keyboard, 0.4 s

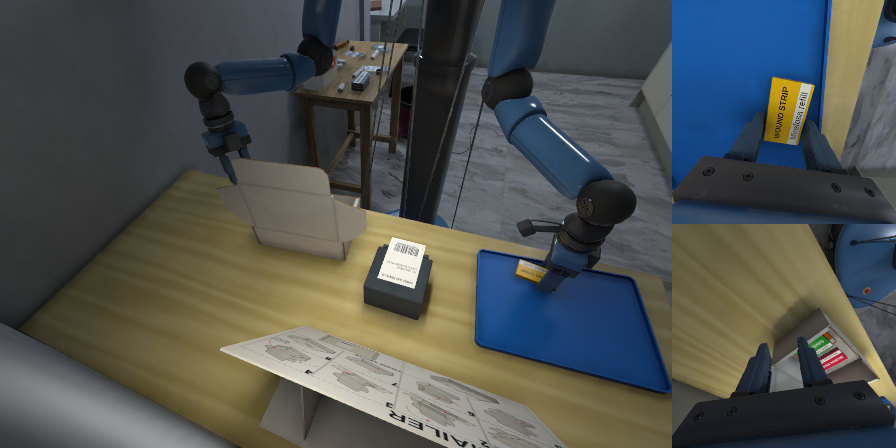R -276 490 619, 11 97 -21, 79 4 61, 36. L 415 618 369, 0 100 0, 52 0 85, 51. Base. Camera 635, -6 75 66, 100 7 0

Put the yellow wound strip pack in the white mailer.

L> x8
